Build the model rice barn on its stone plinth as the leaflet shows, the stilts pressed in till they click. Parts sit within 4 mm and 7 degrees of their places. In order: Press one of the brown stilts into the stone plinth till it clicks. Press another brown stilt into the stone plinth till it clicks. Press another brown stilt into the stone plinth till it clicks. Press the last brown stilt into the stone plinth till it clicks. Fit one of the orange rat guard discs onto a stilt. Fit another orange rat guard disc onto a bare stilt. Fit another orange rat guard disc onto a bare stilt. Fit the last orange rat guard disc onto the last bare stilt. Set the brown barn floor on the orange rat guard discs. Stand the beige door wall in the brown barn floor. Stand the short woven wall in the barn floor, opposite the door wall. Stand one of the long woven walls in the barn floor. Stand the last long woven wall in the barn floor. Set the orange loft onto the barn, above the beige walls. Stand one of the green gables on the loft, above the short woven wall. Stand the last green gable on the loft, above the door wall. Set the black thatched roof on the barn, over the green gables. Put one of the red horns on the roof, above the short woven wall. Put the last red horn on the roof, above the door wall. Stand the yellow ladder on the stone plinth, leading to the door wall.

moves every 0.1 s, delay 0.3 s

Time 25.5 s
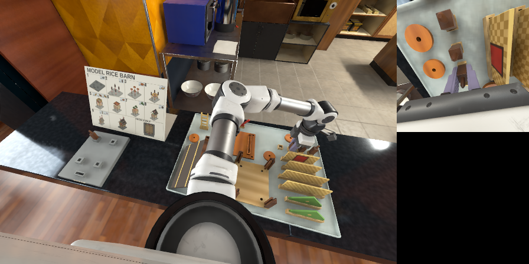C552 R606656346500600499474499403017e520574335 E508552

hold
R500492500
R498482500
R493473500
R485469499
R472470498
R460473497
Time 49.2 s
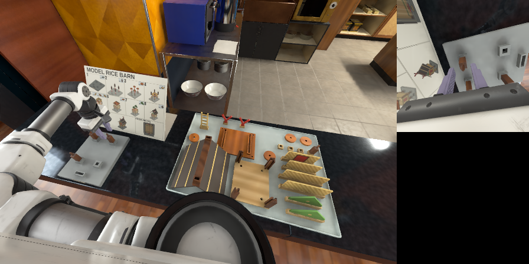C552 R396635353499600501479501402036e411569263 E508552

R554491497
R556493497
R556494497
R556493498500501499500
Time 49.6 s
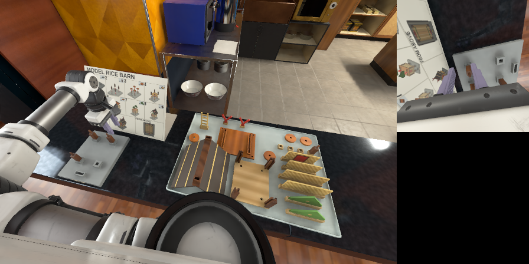C552 R413628352499600501478501402036e411565261 E508552

R556493498
R556494497
R556494497
R556493497
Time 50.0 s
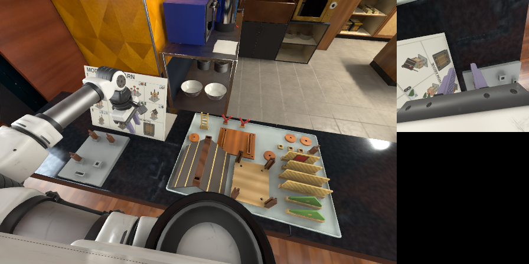C552 R437625350499600501478501403036e412561265 E508552

R555493498
R556494498
R556497497
R556499497500501499500
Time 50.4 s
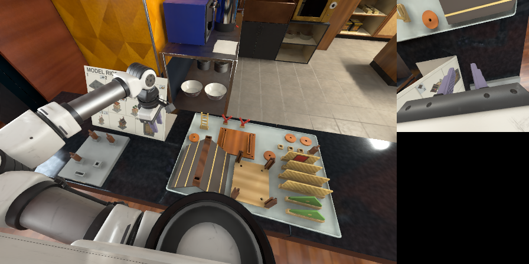C552 R461622349499600501478500403036e415558274 E508552

R556500497e516500535
R556501497
R556501497
R556501497
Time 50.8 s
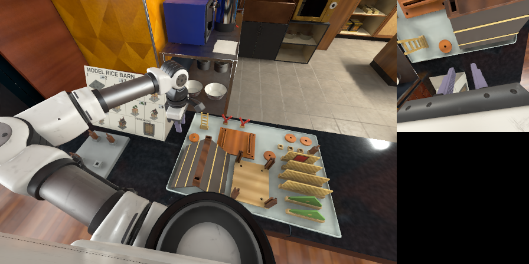C552 R485621348500600501477500403036e422556288 E508552

R556501497
R556501497
R557501496
R557501496
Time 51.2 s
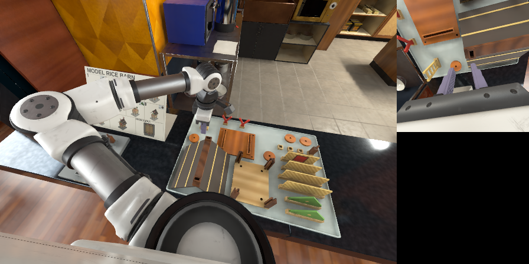C552 R509622347500600500477500403036e433555304 E508552

R556501497
R556503497500501499500
R555506497
R555508497
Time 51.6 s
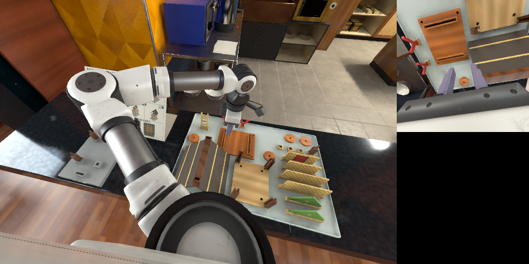C552 R533622345500600500477500403036e451554320 E508552

R555509497
R555510497
R555510497
R555510496
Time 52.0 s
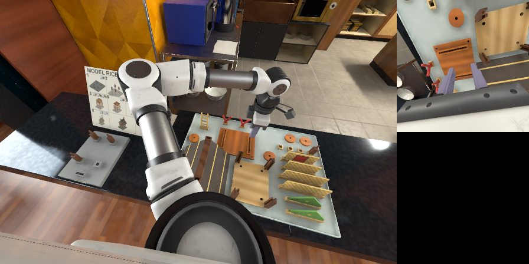C552 R557625344500600500476500403036e472556331 E508552

R555509496
R555509497500501500500
R555510497
R555510496
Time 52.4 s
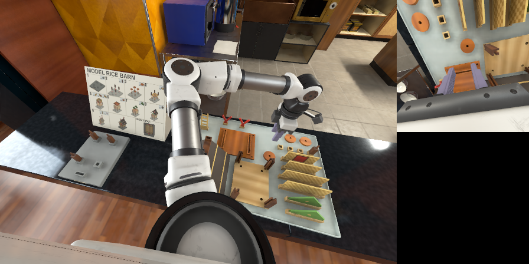C552 R581629343500600500476500403036e495560336 E508552

R554510497
R553510497
R551511497
R544509498
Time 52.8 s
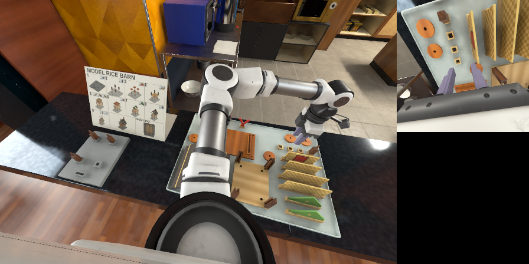C552 R605634341499600499475499403036e519564334 E508552

R532507499
R519504500
R508501500
hold
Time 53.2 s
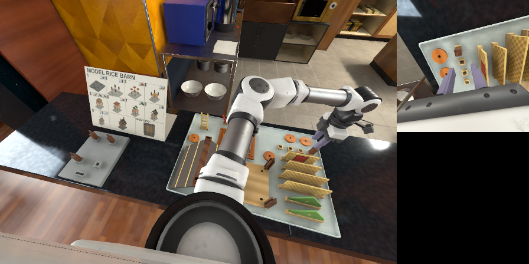C552 R625638340499600499475499403036e538569329 E508552

hold
hold
R500509501500501500500
R500518501
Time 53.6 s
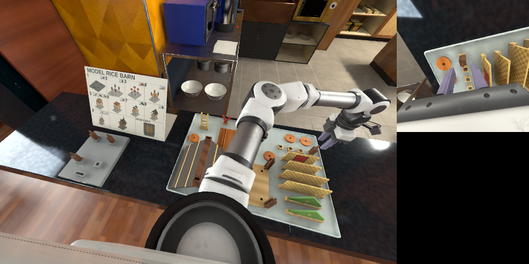C552 R628639340500600500475500403036e540570328 E508552

R499525500
R500527500
R500526500
R500522500
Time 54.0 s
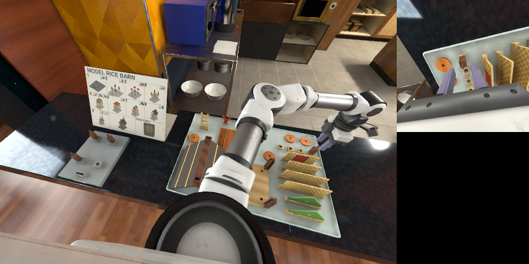C552 R628643340500600499475499403036e540573328 E508552

R500517500
R500512500
R500506500
hold
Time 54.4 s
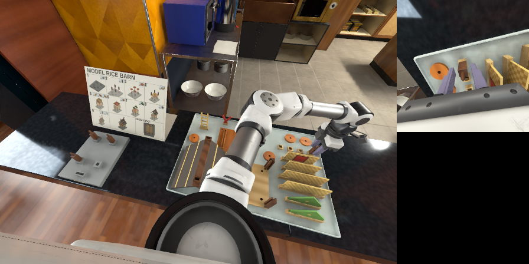C552 R628654340500600499475499403036e541578327 E508552

hold
R500500500501500500464
hold
hold
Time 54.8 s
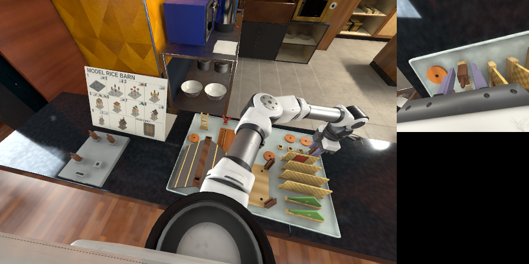C552 R628656340500600500475499403036e541579327 E508552

hold
hold
hold
hold
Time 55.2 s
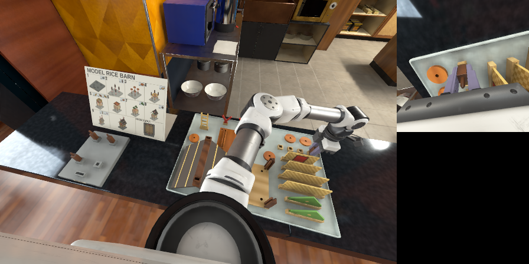C552 R628656340500600500475500403017e541579327 E508552

hold
R499492500
R498483500
R494473500
R486468499
R472468498499500500500
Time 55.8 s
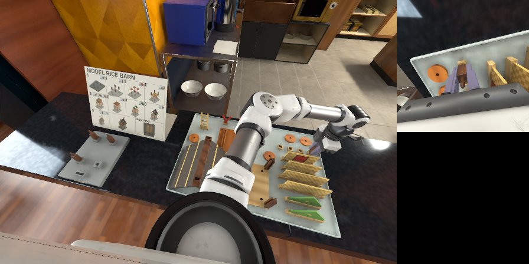C552 R628653340500600500475500403017e540577328 E508552

R460471497
R453474497
R451476497
R449478497
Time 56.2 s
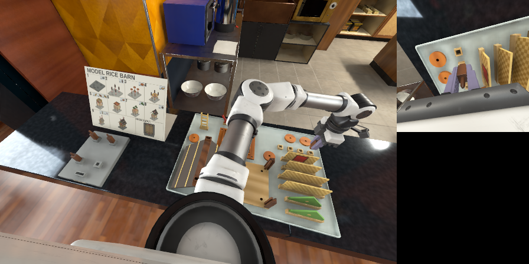C552 R617640340500600500474500403017e528568332 E508552

R448480497
R447483496499499501500
R447486496
R446487497
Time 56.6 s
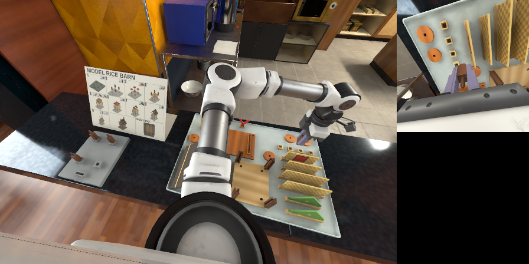C552 R595630338500600500474501403017e506560336 E508552

R446487497500499500500
R446486497
R446487496e447494484
R446487496
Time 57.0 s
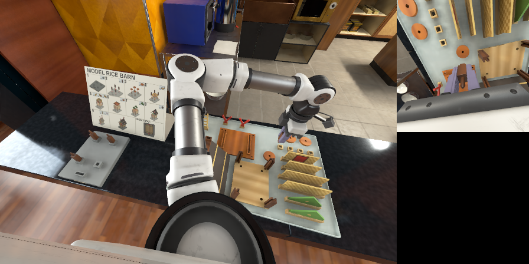C552 R573624336500600500476500403017e483554333 E508552

R446487497
R446489497
R446492497
R445495497
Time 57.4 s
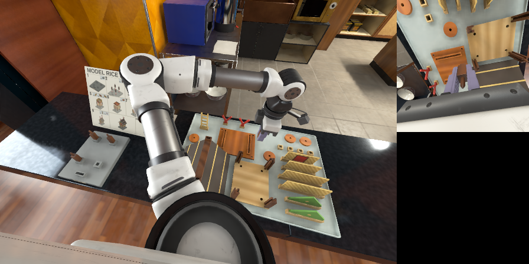C552 R550618335500600501476501403017e460551324 E508552

R445498497
R444500497
R444500497499499501500
R445500496
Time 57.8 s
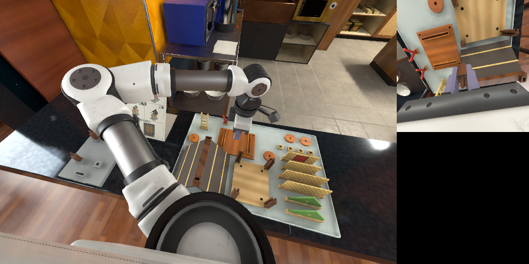C552 R526616333500600501476501403017e439552309 E508552

R445501496
R444500497
R444500497
R445500496
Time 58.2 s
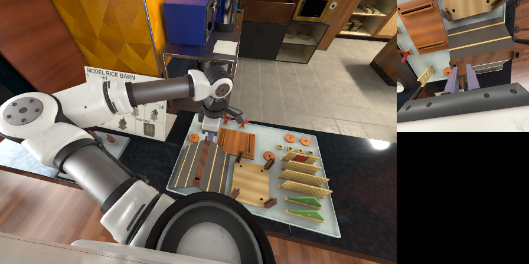C552 R503616331500600500477500403017e423555289 E508552

R445501496e483513453
R446502496
R446504497500499500500
R447509497
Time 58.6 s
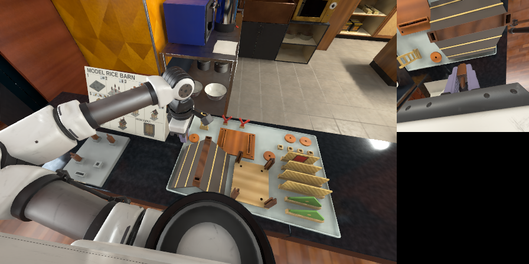C552 R479616330500600500477500403017e414559268 E508552

R447514496
R447516496
R447515496
R447515496
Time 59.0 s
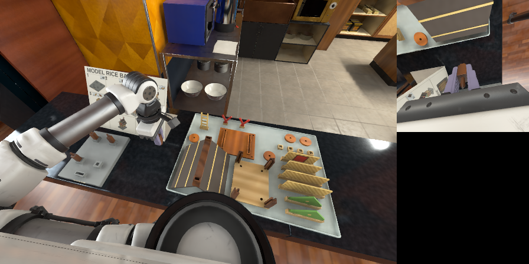C552 R456620328501600500477500403017e410565250 E508552

R447516496
R447516497
R447516497
R447516496
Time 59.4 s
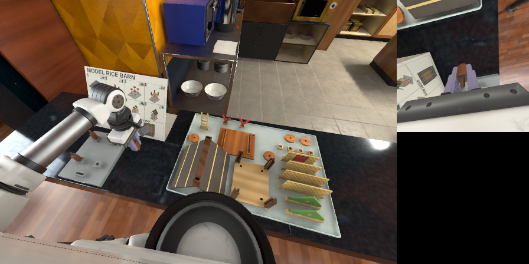C552 R433626326501600500477500403017e410570239 E508552

R447516496500499501500
R448516496
R449517496
R455518497
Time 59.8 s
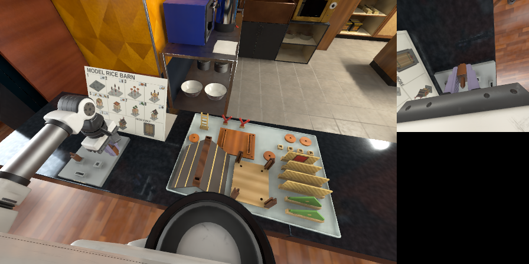C552 R411633325501600500478500402017e410573235 E508552

R463520498
R477522499e500514503
R489520500
R497512500
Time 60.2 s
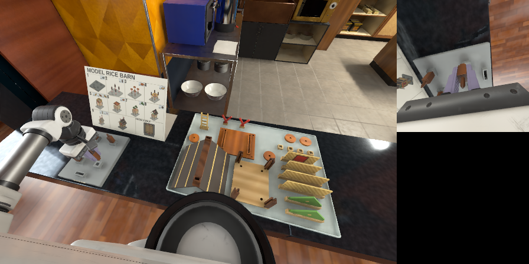C552 R391641323501600500478500402017e410577236 E508552

R500504500
hold
hold
R499504501
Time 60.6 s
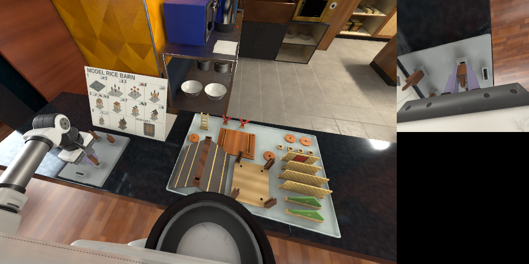C552 R388647323500600501478501402017e410581236 E508552

R499508501500500501500
R500510501
R500510500
R500512500
R500514500
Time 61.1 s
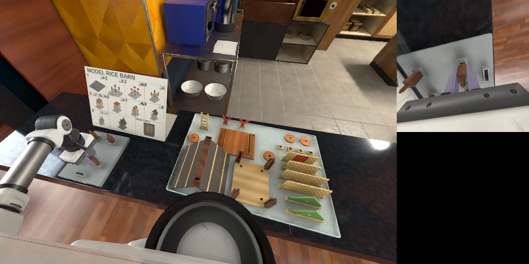C552 R388650323500600500478500402017e410582236 E508552

R500514500
R500518500
R500519500
R500518500
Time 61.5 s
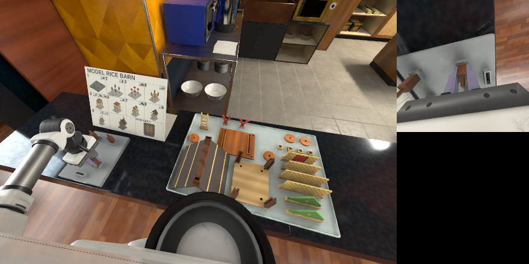C552 R388652324500600501478501402017e410584237 E508552

R500512500
R500506500
R500501500
R500497500
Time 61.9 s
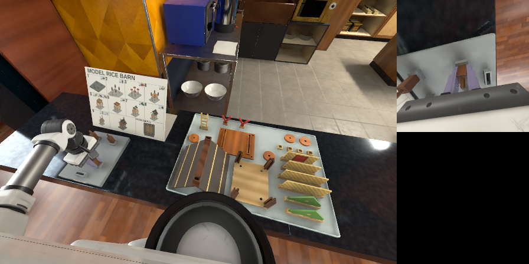C552 R388653324499600501478501402017e410584237 E508552

R500496500
hold
hold
R500496500500500499519
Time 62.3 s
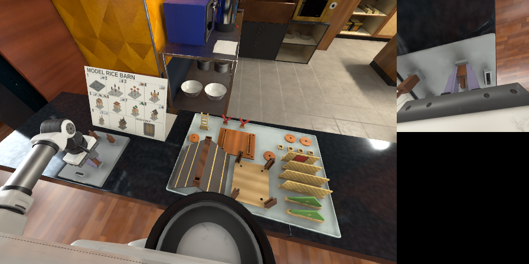C552 R388652323499600501478501402017e410583236 E508552

hold
hold
hold
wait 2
R500495500
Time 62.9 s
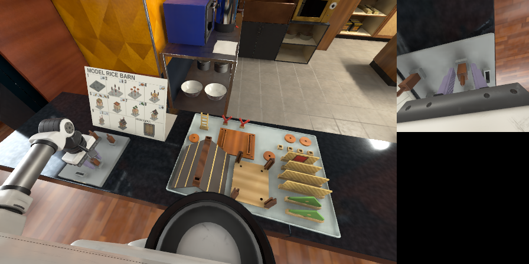C552 R388651323500600501478501402036e410583236 E508552

R500484500
R500474500
R500469500
R505467502500499500500
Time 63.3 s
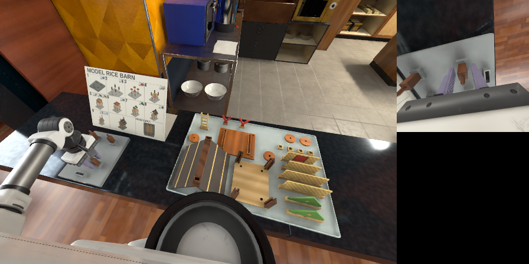C552 R388649323500600501478501402036e410581236 E508552

R511468504e500487501
R522473509500497500503
R535481514500495500500
R545488517500494500510
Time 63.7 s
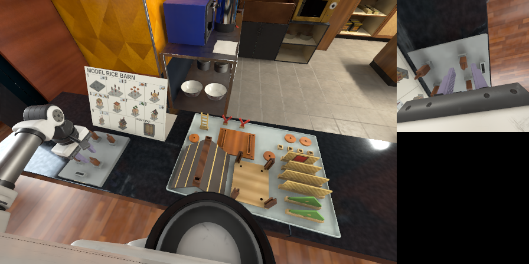C552 R390635324500600501479501402036e410574236 E508552

R549492518500493500500
R551493519500493499508
R552493519500493499500
R552494519500493500508
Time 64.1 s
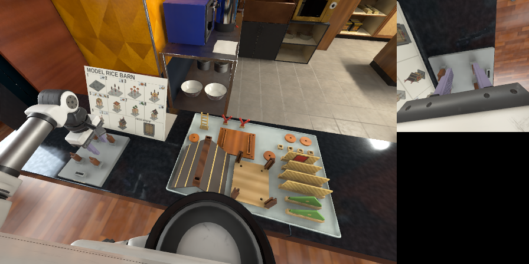C552 R408628331499600501488501401046e410571241 E508552

R551494520500493500500
R551493520500493499504
R551493519500494499500
R552494519500494499500
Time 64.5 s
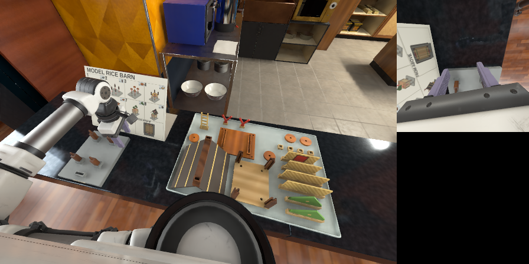C552 R430625339499600500498500400062e410568251 E508552

R552494519500493499500
R552494519500493500500
R551494519500493500500e512496540
R551494519501493499500e515498541
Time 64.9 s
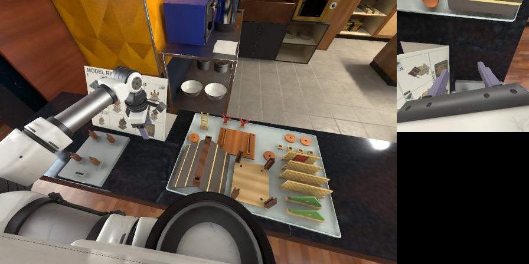C552 R452623347500600500508500400066e412565267 E508552

R551496520501493499500
R549498519500494500500
R546500517500494500500
R537503513500495500500
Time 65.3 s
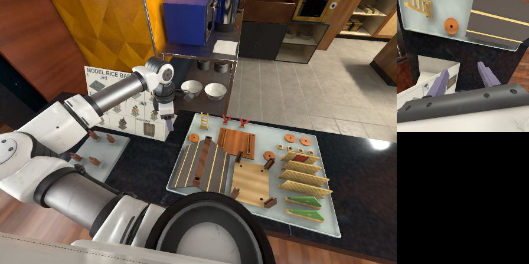C552 R474620356500600500518500402066e419563285 E508552

R524508508500497499500
R513516505
R505525502
R501529501501500500500
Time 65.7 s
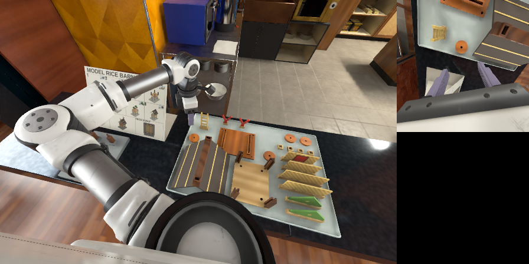C552 R489622361500600499525499403066e426563298 E508552

R500527500
R499519500
hold
R500501500
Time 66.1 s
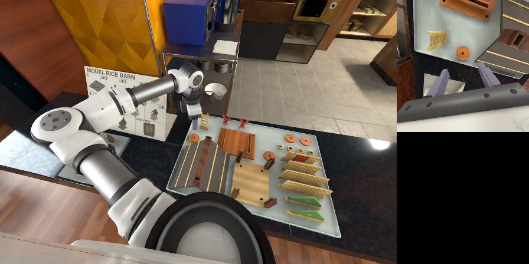C552 R491633362500600500526500403066e427568299 E508552

hold
hold
R502508500
R504518500499501501500
R503526500
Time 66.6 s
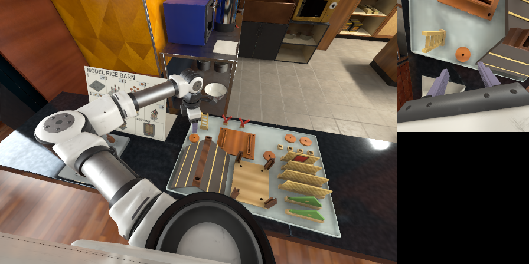C552 R491635362500600500526500403066e426569299 E508552

R501530501500500500500
R500532500
R499531499
R500528500
